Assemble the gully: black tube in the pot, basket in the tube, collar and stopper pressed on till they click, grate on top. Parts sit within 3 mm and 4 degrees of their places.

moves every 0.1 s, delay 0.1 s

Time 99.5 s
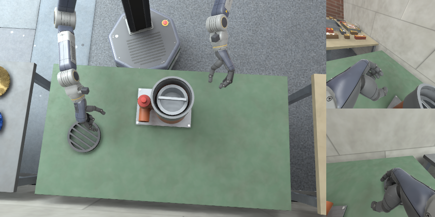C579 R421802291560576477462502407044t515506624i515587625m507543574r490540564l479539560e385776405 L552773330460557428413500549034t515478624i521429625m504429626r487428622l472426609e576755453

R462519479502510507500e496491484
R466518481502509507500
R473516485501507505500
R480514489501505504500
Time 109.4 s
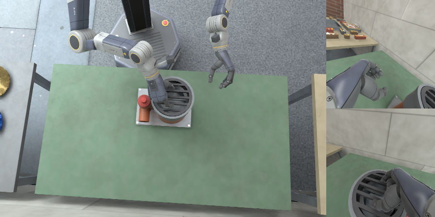C579 R505769313551586498496500400038t515511625i514583625m507545562r490543556l478542551e413757370 L553773330459557428413500549034t515478624i521429625m504429626r487428622l472426609e576755453

hold
R499498502t502515498i502484498
R498496502t499500500i500499500
R497487502t500499500i500501500
R493478502499501499500t500498500i500502500
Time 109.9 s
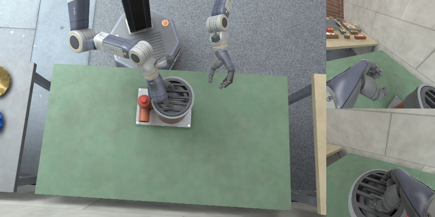C579 R505768313552586498495500400040t514510625i514584625m507545562r490543556l478542551e413757370 L552773330460557428413500549034t515478624i521429625m504429626r487428622l472426609e576755453

R481477502499505495500t501494500i500505500m500499502r500499501l500499501e488499500
R468479502499509492500t500495500i500503500m500499506r500500503l500498504
R459483502498511489500t500498500r500499504l500499503
R455488502497512488500i501500500m500500506r500497505l501499505
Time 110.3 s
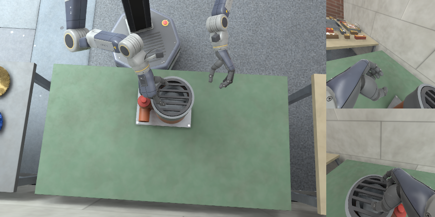C579 R496758314559580490486499401045t515505625i514587625m507544566r490542558l478540554e408757371 L553773330459557428413500549034t515478624i521429625m504429626r487428622l472426609e576755453

R456490503497512488500t500501500m500500506r500497504
R461491503498511489500r500498503l501499504e482519525
R468493502498509491500m499500503r500500502l500500502e486514521
R475495502498507493500r500500502l500500502
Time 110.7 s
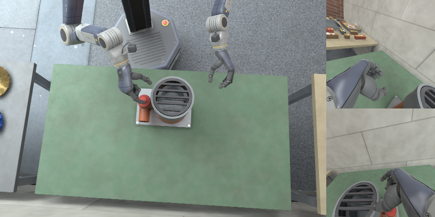C579 R478753314569568476468499405044t515506625i515587625m507544573r490539563l479539558e399767382 L552773330459557428413500549034t515478624i521429625m504429626r487428622l472426609e576755453

R482497501499505495500
R488497501500503497500r500501501
R494498501r500501501
hold
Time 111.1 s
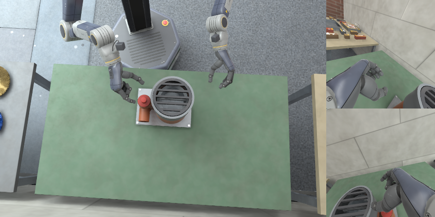C579 R471751314572563470462500408044t515506625i515587625m506544574r490540565l479539560e396771389 L552773330460557428413500549034t515478624i521429625m504429626r487428622l472426609e576755453

hold
hold
hold
hold
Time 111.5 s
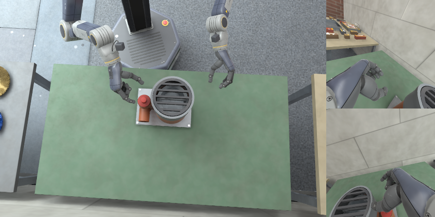C579 R471751314572563471462500407044t515506625i515587625m506544574r490540566l479539560e396771389 L552773330460557428413500549034t515478624i521429625m504429626r487428622l472426609e576755453

R500500501
hold
R500500501
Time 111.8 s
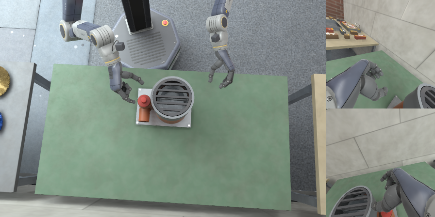C579 R471751314572563471462500407044t515506625i515587625m506544574r490540566l479539560e396771389 L552773330460557428413500549034t515478624i521429625m504429626r487428622l472426609e576755453

hold
hold
hold
hold
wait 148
done
